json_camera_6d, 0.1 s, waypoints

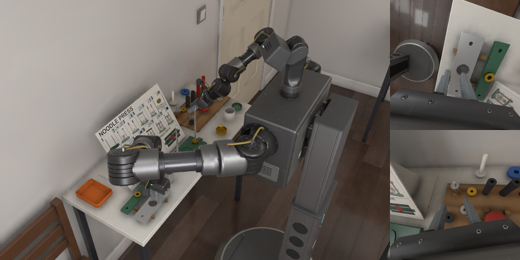R -18 -113 2005, -68 42 60, 25 -64 73, 40. L -154 273 1592, 1 75 66, -87 -32 38, 24. Base. Camera 1322, -1 -75 -66
{"right": {"position": [-0.018, -0.113, 2.005], "rotation": [-0.690, -0.647, -0.324, 0.254, -0.635, 0.730], "gripper": 0.040}, "left": {"position": [-0.154, 0.273, 1.592], "rotation": [-0.499, 0.572, -0.651, -0.867, -0.324, 0.379], "gripper": 0.024}, "base": [0.000, 0.000, 0.000]}

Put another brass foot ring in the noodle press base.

{"right": {"position": [-0.048, -0.138, 2.054], "rotation": [-0.628, -0.750, -0.206, 0.471, -0.577, 0.667], "gripper": 0.040}, "left": {"position": [-0.154, 0.272, 1.593], "rotation": [-0.501, 0.572, -0.650, -0.865, -0.328, 0.379], "gripper": 0.024}, "base": [0.000, 0.000, 0.001]}
